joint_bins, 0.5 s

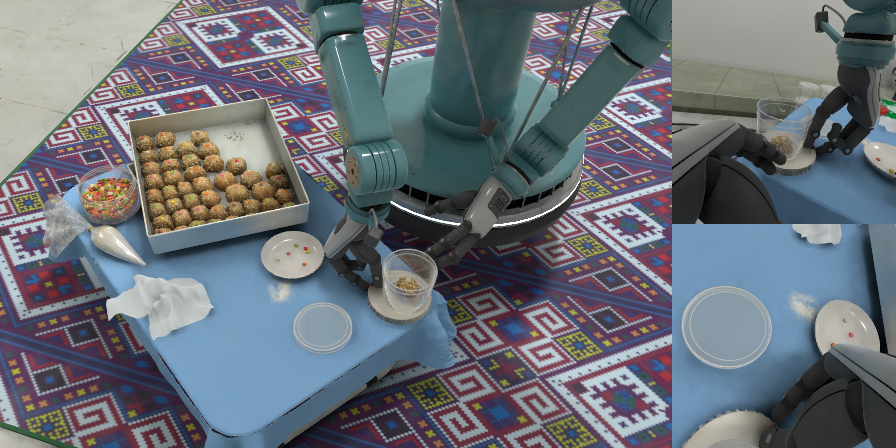R joints 30 -1 -34 57 -5 -65 130, 430 -87 20, 4 50 -86, -6 -86 -50, 3, tips 15 34 125, 16 59 125, 7 44 75. L joints 14 4 -49 42 25 32 42, 318 -13 39, 12 -77 -63, -99 -15 0, 92, tips 15 7 124, 21 -100 125, 4 -100 125. Torso joints 24. Camera 1102 39 851, -67 -18 -72, -28 96 2

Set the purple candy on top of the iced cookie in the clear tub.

128 128 128 129 128 127 128 1 128 130 128 128 127 128 128 128 128 128 128 128 128 128 128 128 243 128 128 128 128 128 128 128 128 128 128
